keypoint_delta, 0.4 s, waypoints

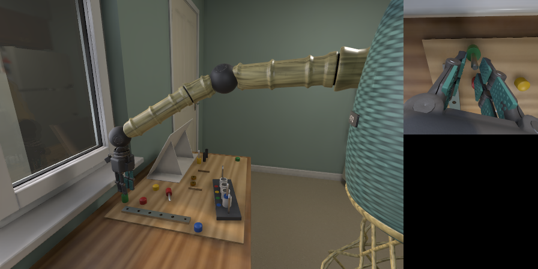R -329 474 776, 0 100 0, 51 0 86, 25. Base. Camera 563, 0 28 96, 100 -1 0

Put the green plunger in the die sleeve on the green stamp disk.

R500506500500501501500501501 B500500500
